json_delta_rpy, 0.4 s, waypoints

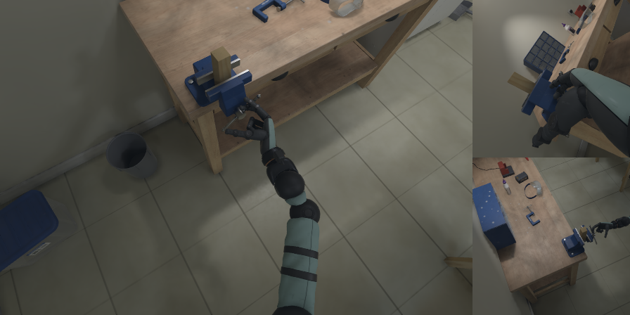R 538 -218 967, 86 51 5, 51 -86 -8, 89, tips 15 -13 123, 25 101 126, 5 82 127, -11 40 66, -27 38 59. Base. Camera 247 -28 1540, 31 -19 -93, -53 -85 0

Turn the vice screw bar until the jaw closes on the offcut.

{"arm": {"position": {"x": 4.3, "y": 2.6, "z": -84.7}, "rotation": {"roll": -0.4, "pitch": 0.1, "yaw": -0.3}, "grip": 1.00, "thumb": {"thumb_x": 0.0, "thumb_y": -0.1, "thumb_z": 0.6}, "index": {"index_x": 0.1, "index_y": 4.3, "index_z": -1.6}, "middle": {"middle_x": 0.0, "middle_y": 38.3, "middle_z": -6.5}, "ring": {"ring_x": -0.2, "ring_y": -0.1, "ring_z": -0.6}, "little": {"little_x": 0.0, "little_y": -0.1, "little_z": 0.0}}, "base": {"forward": 0.3, "left": -0.5, "turn_left": -0.1}}
